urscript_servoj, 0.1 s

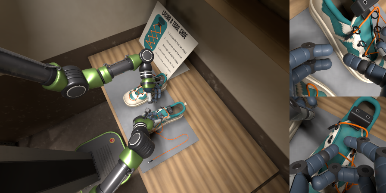R joints -24 -10 103 39 -59 50, 506 14 128, 76 21 -62, 46 -84 27, 0, tips 0 -7 144, 12 17 146, -12 -21 97. L joints 5 17 68 61 -112 37, 553 87 118, 18 -59 -79, -73 -61 29, 14, tips 0 16 130, 12 -15 131, -12 -15 131. Torso joints 743. Base. Camera 361 -136 800, 19 37 -91, 89 -45 0
servoj([-0.4139, -0.1770, 1.7891, 0.6735, -1.0280, 0.8650]) # right
rq_move(255) # right
set_thumb([0.000, -0.007, 0.144]) # right
set_index([0.012, 0.017, 0.146]) # right
set_middle([-0.012, -0.021, 0.097]) # right
servoj([0.0848, 0.3008, 1.1921, 1.0698, -1.9542, 0.6524]) # left
rq_move(226) # left
set_thumb([0.000, 0.016, 0.130]) # left
set_index([0.012, -0.015, 0.131]) # left
set_middle([-0.012, -0.015, 0.131]) # left
set_torso([0.743])
set_base([0.000, 0.000, 0.0000])

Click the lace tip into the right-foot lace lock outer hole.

servoj([-0.4135, -0.1760, 1.7878, 0.6741, -1.0281, 0.8645]) # right
set_thumb([0.000, -0.007, 0.145]) # right
set_middle([-0.012, -0.022, 0.097]) # right
servoj([0.0685, 0.3473, 1.0758, 1.1337, -1.9370, 0.7193]) # left
rq_move(227) # left
set_base([0.000, 0.000, -0.0001])
